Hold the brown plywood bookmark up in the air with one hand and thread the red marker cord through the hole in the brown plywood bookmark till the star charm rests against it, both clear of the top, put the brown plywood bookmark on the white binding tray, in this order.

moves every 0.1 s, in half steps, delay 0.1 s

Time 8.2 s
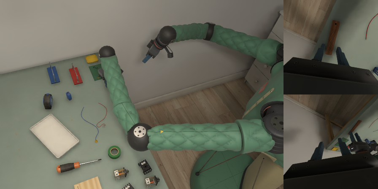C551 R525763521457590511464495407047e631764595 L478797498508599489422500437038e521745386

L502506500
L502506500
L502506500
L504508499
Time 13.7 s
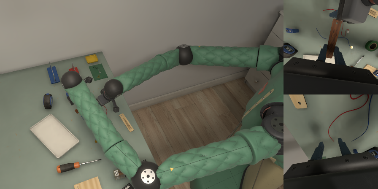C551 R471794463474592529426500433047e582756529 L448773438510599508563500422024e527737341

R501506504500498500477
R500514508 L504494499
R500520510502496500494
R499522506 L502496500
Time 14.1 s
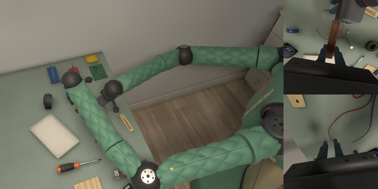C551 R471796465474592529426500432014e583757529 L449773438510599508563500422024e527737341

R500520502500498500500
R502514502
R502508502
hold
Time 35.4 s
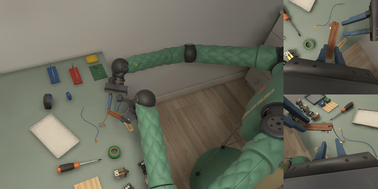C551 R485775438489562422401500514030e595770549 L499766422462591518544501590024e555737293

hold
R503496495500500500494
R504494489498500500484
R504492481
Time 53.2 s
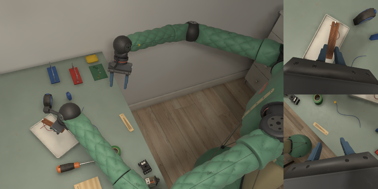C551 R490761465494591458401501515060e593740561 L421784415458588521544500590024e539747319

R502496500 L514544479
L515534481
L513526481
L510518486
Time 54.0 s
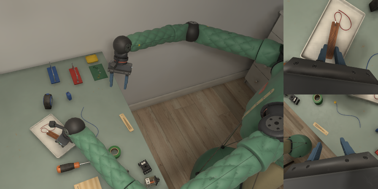C551 R490761465494591458401501515060e593740561 L425799408458588521544500590024e544751312

L502496500
hold
hold
hold
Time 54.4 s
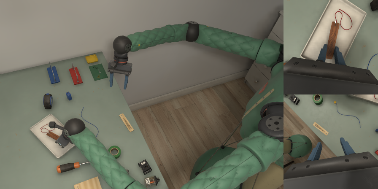C551 R490761465494591458401501515060e593740561 L425799408458588521544500590024e544752312

hold
L504496501
L506498499
L507500497
L507500497
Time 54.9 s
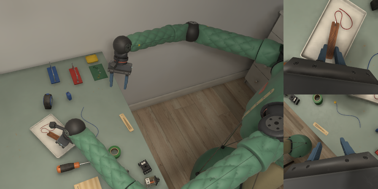C551 R490761465494591458401501515060e593740561 L426800408458588521544500590024e544752312

L510502498
L502496502
hold
hold
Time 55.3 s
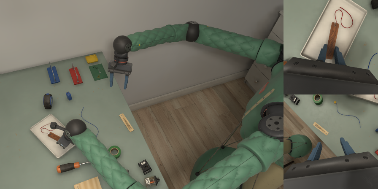C551 R490761465494591458401501515060e593740561 L426800408457588521544500590024e544752311

hold
hold
hold
hold
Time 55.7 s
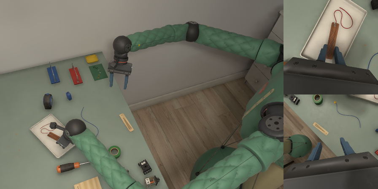C551 R490761465494591458401501515060e593740561 L426800408457588521544500590024e544752311

L502496502500500500512
hold
hold
hold
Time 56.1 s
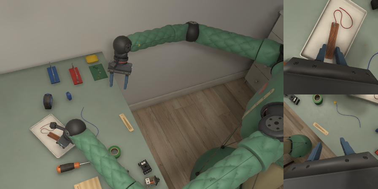C551 R490761465494591458401501515060e593740561 L426800408458588521544500590036e544752311

hold
hold
L502494500
L502490500
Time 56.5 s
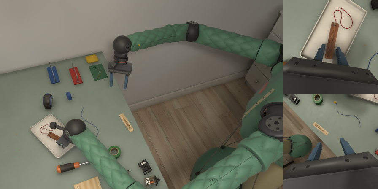C551 R490761465494591458401501515060e593740561 L426800408458588521544500590036e544752311

L504482499500500500503
L506466499
L510450498500500500510
L515434495
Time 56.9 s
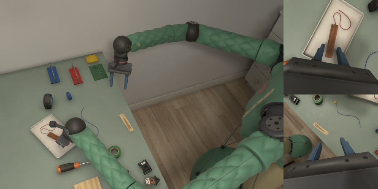C551 R490761465494591458401501515060e593740561 L426795407458588521544500590048e544751311

L519422494500500500508
L521420492
L519430492500500500503
L513446495
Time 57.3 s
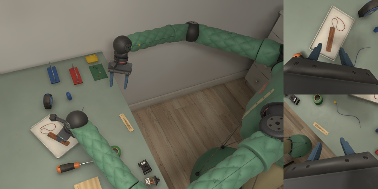C551 R490761465494591458401501515060e593740561 L430779406458588521544500590060e545746308

L510466498
L506484499
hold
hold
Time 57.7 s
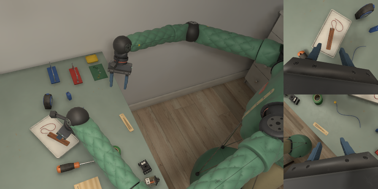C551 R490761465494591458401501515060e593740561 L431774405458588521544499590060e546743306

R504496501
hold
hold
hold
hold
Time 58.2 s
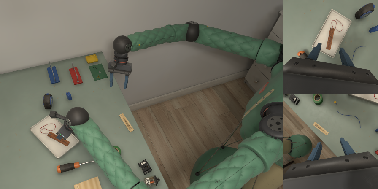C551 R490761465494591458401501515060e593740561 L431774405458588521544499590060e546743306

hold
hold
hold
hold
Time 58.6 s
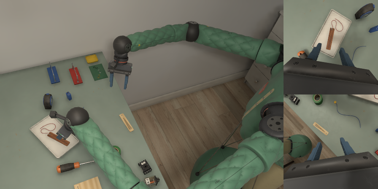C551 R490761465494591458401501515060e593740561 L431774405458588521544499590060e546743306

done
